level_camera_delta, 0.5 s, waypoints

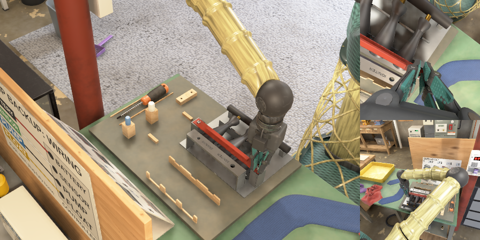R 225 1008 824, -1 100 0, 84 1 -54, 9. Camera 1108, 1 72 70, 100 -1 0

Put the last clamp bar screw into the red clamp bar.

R504503492500615500491
